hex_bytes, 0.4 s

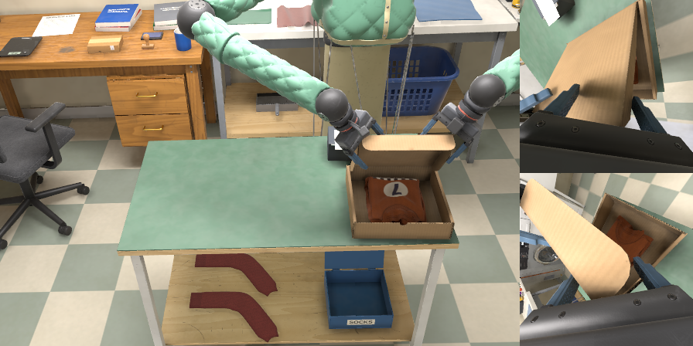R 286 936 1260, 60 80 6, -59 50 -63, 93. L 465 930 1260, -50 87 1, 71 41 -58, 92. Base. Camera 1165, -2 62 78, 100 4 0

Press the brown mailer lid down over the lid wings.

86392A8BC8F47118E329D7658F08E08B79327352A8800800800
